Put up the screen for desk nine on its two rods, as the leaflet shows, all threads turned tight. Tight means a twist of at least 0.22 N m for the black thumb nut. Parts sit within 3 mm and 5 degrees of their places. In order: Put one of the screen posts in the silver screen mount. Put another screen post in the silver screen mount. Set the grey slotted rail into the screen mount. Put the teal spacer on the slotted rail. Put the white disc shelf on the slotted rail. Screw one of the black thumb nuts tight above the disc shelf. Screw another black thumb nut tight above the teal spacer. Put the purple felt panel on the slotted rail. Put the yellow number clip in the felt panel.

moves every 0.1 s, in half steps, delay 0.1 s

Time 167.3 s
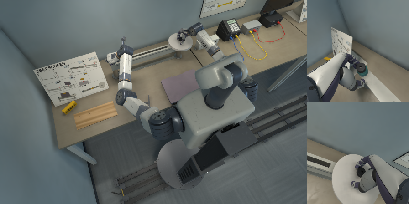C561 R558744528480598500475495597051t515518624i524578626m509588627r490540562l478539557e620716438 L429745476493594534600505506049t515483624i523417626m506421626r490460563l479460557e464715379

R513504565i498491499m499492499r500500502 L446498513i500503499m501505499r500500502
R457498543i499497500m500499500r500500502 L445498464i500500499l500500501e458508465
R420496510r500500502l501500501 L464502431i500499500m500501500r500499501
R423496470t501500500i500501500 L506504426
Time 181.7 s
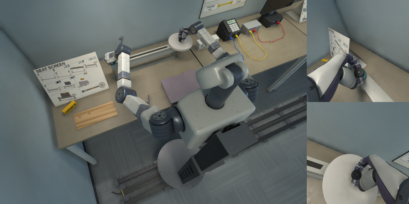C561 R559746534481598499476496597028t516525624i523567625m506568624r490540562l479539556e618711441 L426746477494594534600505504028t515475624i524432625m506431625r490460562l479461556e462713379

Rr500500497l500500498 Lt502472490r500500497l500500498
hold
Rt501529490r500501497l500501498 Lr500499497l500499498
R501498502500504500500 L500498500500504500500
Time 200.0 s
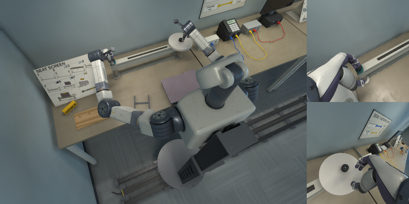C561 R564731520486598515557496582045t514517624i524577625m506577625r490540566l478539559e612716438 L430731463532594515529505404044t515483624i523424625m506424625r490460566l478461559e442710357

L498500501
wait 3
Lt500501500i500498500
Lt500507501i500491502m500495501r500500503l501501501
Lt500517501i499484502m499486502r499498527l501503515
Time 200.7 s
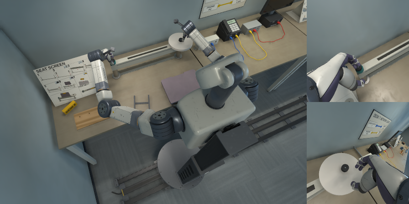C561 R564731520486598515557496582045t514517624i524577625m506577625r490540566l478539559e612715438 L430731463532594515528505404044t515483624i523424625m506424625r490460566l478461559e442710357

Lt500523499i498476499m499479501r497473551l499491538
Lt500521498i498480497m498476499r497441549l494459546
Lt500514498r499442528l492438528
Lr500460505l495449506
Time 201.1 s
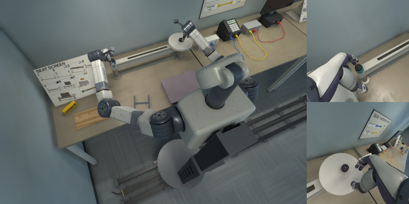C561 R564731520486598515557496582045t514517624i524577625m506577625r490540566l478539559e612715438 L430731463532594515528505404090t515505624i522399626m505402627r488435617l477451599e442710357

Lr500484498l499474495
Lr500492498l500491496
Rt500500501i500501501 Ll500494497
Rt500494502i499508502m500505501r500499505l501500501
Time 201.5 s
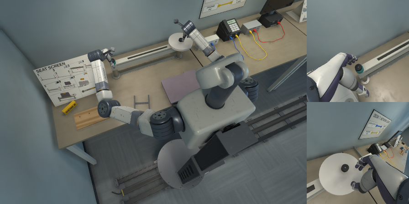C561 R564731520486598515557496582045t514517624i524577625m506577625r490540566l478539559e612715438 L430731463532594515528505404096t515512623i521395624m504394625r487394622l472399604e442710357

Rt500483502i498515502m499514502r499501524l501498515
Rt501478500i497523499m499521501r497527550l499510538
Rt501478497i498521497m498521500r498558549l494542546
Rm499516498r499559529l492562528
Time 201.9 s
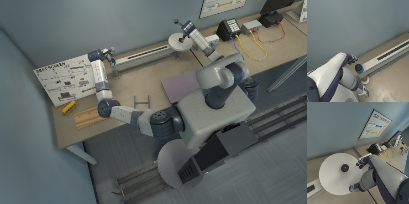C561 R564731520486598515557496582076t515501626i522593627m505590627r489542594l480537578e612715438 L430731463532594515528505404096t515512623i521395624m504394625r488393621l472396602e442710357

Rm499509498r500541505l495550505
Rr500515498l499527493
Rr500508499l500510495
Rt500501500i500499500m500498500r500502500l500499501 Lt500498501i500501501m500501500r500502500l500501501
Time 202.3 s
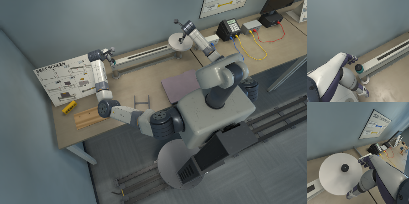C561 R564731520486598515557496582096t515488623i521605624m504606625r488603622l472599605e612715438 L430731463532594515528505404096t515512623i521395624m504394625r488393621l472396602e442710357

R504502498502500504500t500512501i500488501m500487500r500489500l500494503 L504502498499500498500t500484501i500516501m500512500r500513500l500509505
R510508493503502507500t500516501i500488501r500489500 L511504495496496495500t500489501i500515501
R524518486509502514500t500515501i500490500m500488500r500490499l500493503 L524510490488492490500t500488501i500511500m500512500r500512500l500508504
R540530476514502520500t500512500i500491499m500488500r500489500l500492503e570548466 L539516488484488485500i500508499m500512500r500512500l500511503
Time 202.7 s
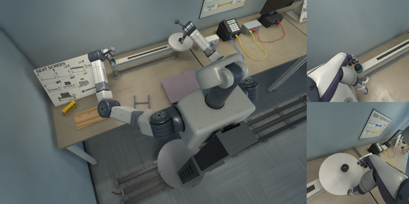C561 R564731519484597516558496581082t515498624i521594626m504596625r488596622l472597606e614717437 L431732463533593514530503405081t515502624i521408626m504403625r488404621l472403606e442710357

R554542465519504531500t500506500i500491500m500495500r500490500l500490503e595564443 L556524482479482479500i500504500m500511500r500506500
R566552457524506540500t500504500i500496500m500495500r500495500e609572418 L569530478471478472500t500498498i500505500m500505500r500505500l500504501
R572556452523506542500m500499500r500497500e613566403 L575534475467476469500t500494499m500503500r500503500l500502500
R572558452517506540500t500507500i500498500m500498500 L576534474467474469500t500499500i500504500
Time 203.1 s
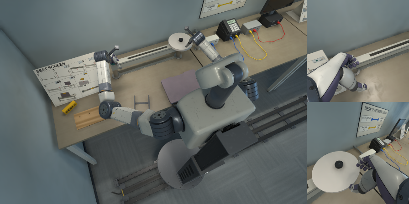C561 R575740513465589530561498579062t515509624i521585626m504586625r488585622l472586609e633730426 L443736459546589504540483410066t515496625i521414625m504416625r488413621l472413609e443713356

R569556455505504538500t499500500i500501500m500500501 L581536474467472469500t501489500i500509500m500505500
R566554457491502536500t500506500i500496500m500498500 L584536475469470473500t500497500i500502500m500501500
R563554461477502531500t500498500i500499500 L588536475470466475500t501487499i500505500m500503500e517528498
R562554463465500528500 L593534477469464477500t500502500i500495500m500498500
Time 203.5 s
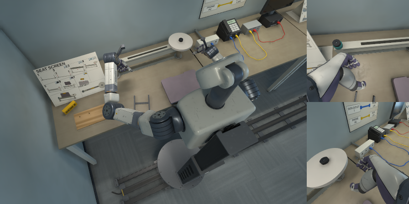C561 R589751503442574535562512577058t515512624i521585626m504585626r488584622l472586610e652738406 L461743453565576496551454427052t515487625i521422626m504419625r488416621l472415609e447719357

R552548466456498524500 L596532478470462479500
R541544465452496521500 L599534479470462479500
R526540463451496517500e518480509 L601540480471460481500
R509532463450496511500 L600544482472458484500
